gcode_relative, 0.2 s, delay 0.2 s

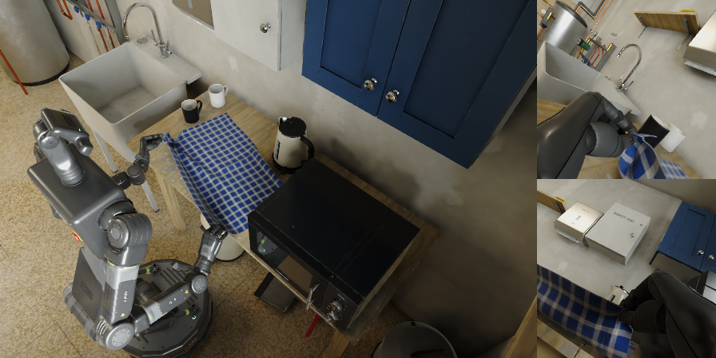R 290 -240 941, 85 36 -39, 36 14 92, 0, tips 14 45 124, 22 53 126, 2 52 126, -13 47 122, -28 49 110. L 435 304 944, 99 -5 -13, -8 -97 -25, 0, tips 17 -41 125, 22 -53 127, 4 -45 124, -13 -47 122, -27 -49 109. Camera -132 -910 2261, 44 42 -80, 68 -73 0

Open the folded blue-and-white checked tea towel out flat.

T1 G91 G1 X-17.9 Y4.3 Z-16.7 A-1.2 B0.5 C2.7 S0.0
T2 G91 G1 X-17.3 Y4.7 Z-4.9 A-1.0 B1.1 C1.6 S0.0
